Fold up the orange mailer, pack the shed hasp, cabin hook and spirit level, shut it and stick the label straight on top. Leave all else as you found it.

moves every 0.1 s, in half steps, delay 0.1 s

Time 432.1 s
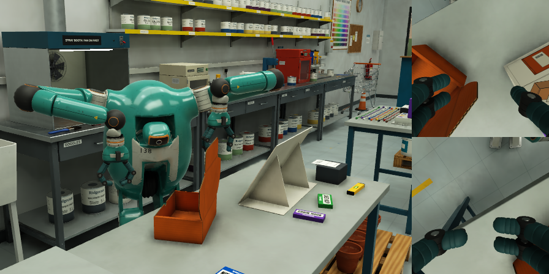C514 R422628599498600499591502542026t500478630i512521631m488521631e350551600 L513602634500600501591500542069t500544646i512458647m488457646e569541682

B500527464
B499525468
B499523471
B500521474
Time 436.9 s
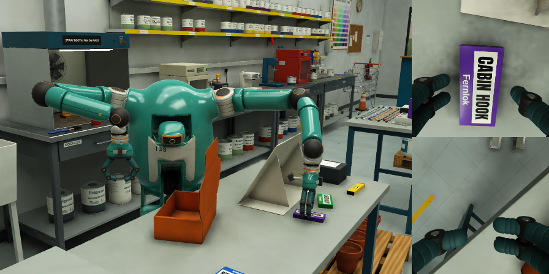C514 R424628610498600500597502523026t500478630i512521631m488521631e354551627 L596653608500600500543500590069t500544646i512458647m488457646e597560675

L500512500
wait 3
L500500500
Lt500492500i500508500m500509500
Lt500488500i500512500m500512500
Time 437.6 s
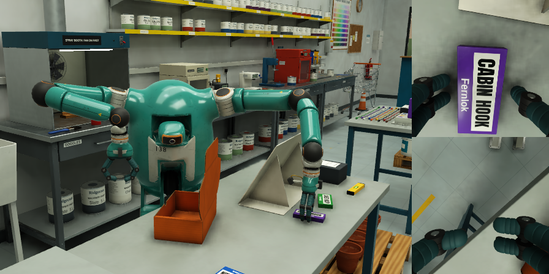C514 R424628610498600500597502523026t500478630i512521631m488521631e354551627 L596656608500600500543500590069t500544646i512458647m488457646e596561673

Lt500488500i500512500m500512500
Lt500496500i500503500m500503500
Lt500496499i500503500m500503500
Lt500491498i500506499m500506499
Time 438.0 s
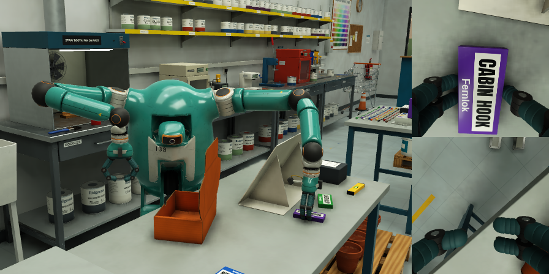C514 R424628610498600500597502523026t500478630i512521631m488521631e354551627 L596656608500600500543500590048t500533646i512468647m488468647e596561673

Lt500486496i500511498m500511498
hold
Lt500486496i500512497m500513497
Lt500486497
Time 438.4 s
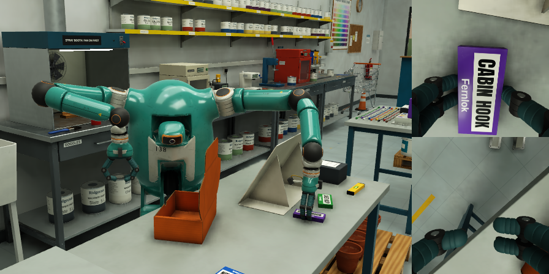C514 R424628610498600500597502523026t500478630i512521631m488521631e354551627 L596656608500600500543500590045t500531645i512469647m488469647e596561673

hold
hold
L500468500
L500438500
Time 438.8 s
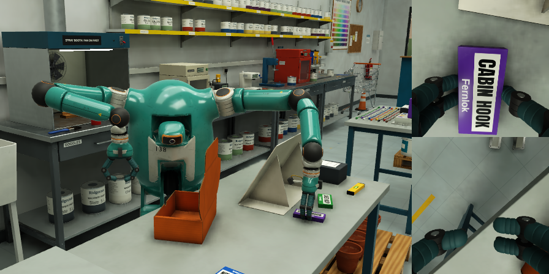C514 R424628610498600500597502523026t500478630i512521631m488521631e354551627 L596656608500600500543500590044t500531645i512470646m488469646e596561673

L500422500
L498422500
L498416496
L498410496
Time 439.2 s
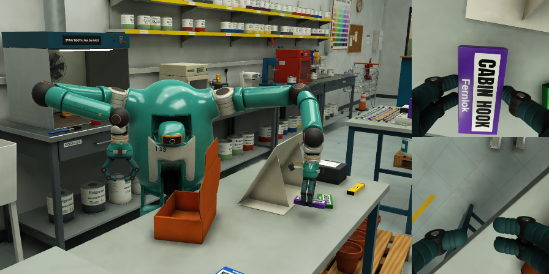C514 R424628610498600500597502523026t500478630i512521631m488521631e354551627 L596640608500600500543500590044t500531645i512470646m488469646e597555678

L497402494
L495398491
L495394491e494468501
L495394491
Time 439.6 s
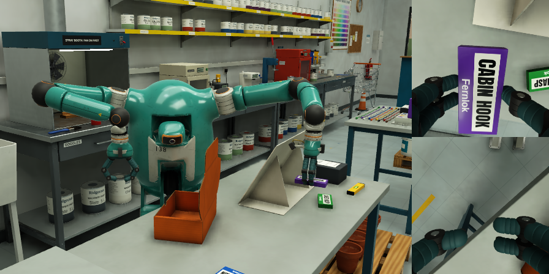C514 R424628610498600500597502523026t500478630i512521631m488521631e354551627 L595619607500600500543500590044t500531645i512470646m488469646e597549681

L493392489
L491394491
L478398498
L461406506500498500500
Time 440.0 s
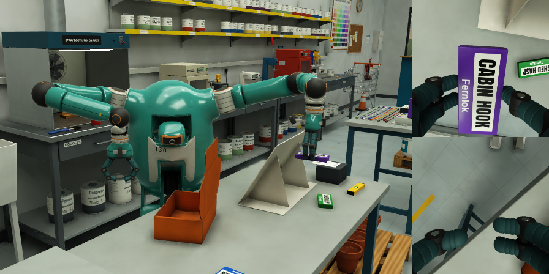C514 R424628610498600500597502523026t500478630i512521631m488521631e354551627 L594595605500600500543500590044t500531645i512470646m488470646e595543680

L438426517500494500500
L416452529502494498500e493480509
L407474536502494500500e498484514
L403490539500494500500e499488512
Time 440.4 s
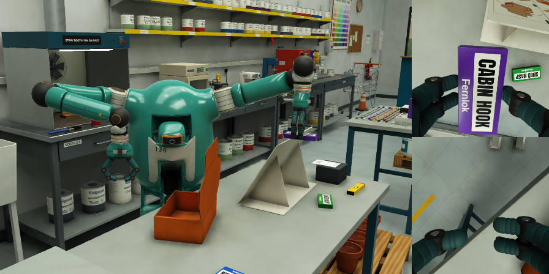C514 R424628610498600500597502523026t500478630i512521631m488521631e354551627 L581579609501600500541500591044t500531645i512470646m488470646e594539680

L401498541500494500500
L403502541500494502500
L405508541500494502500
L408518544502494502500
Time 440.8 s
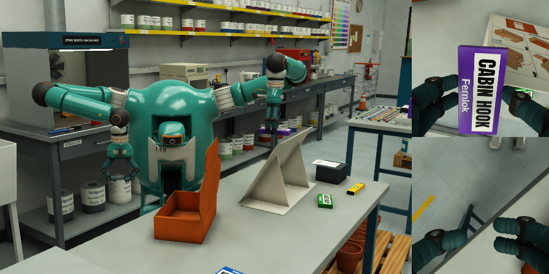C514 R424628610498600500597502523026t500478630i512521631m488521631e354551627 L559578618501600500536500593044t500531645i512470646m488470646e594537682

L414528547
L418538547
L424542546
L433542545500500502500e492496483
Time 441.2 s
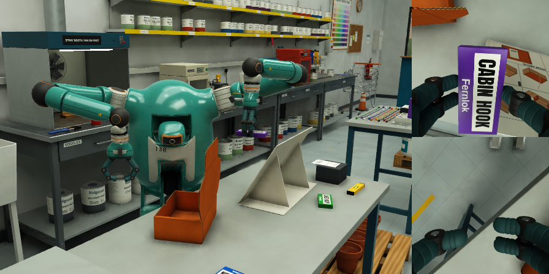C514 R424628610498600500597502523026t500478630i512521631m488521631e354551627 L540584628501600500534500594044t500531645i512470646m488470646e593536679

L459526528e493494491
L487508509
hold
hold
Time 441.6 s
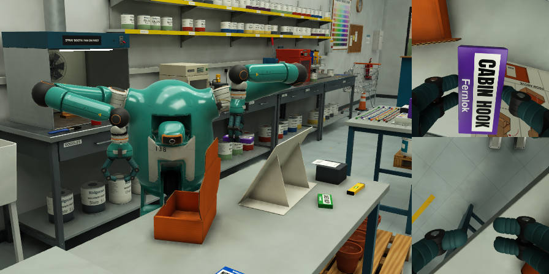C514 R424628610497600500597502523026t500478630i512521631m488521631e354551627 L530590634500600500534500594044t500531645i512470646m488470646e591535676

hold
hold
B500499500
B499495502
B498489505
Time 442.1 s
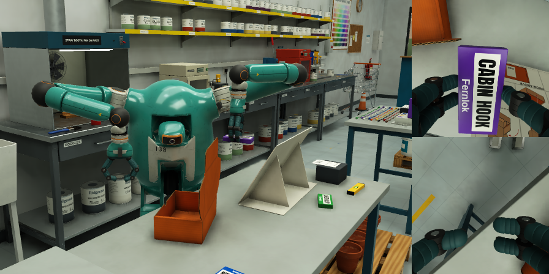C514 R424628610498600500597502523026t500478630i512521631m488521631e354551627 L530590634500600500534500594044t500531645i512470646m488470646e591535677

B496483508
B495479510
B494474512
B494470513
